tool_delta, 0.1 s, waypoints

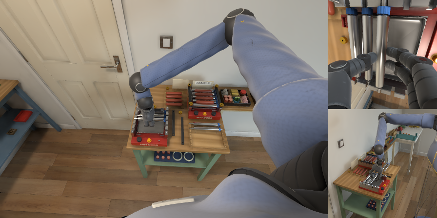R -84 769 539, 2 96 27, -5 27 -96, 15, tips 0 -22 176, 15 16 178, -15 16 178. Base. Head -19 51. Camera 867, 0 78 63, 100 0 0

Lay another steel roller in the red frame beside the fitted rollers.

R500503510500500500485t500523490i500482493m500483493 B500500500 E502499
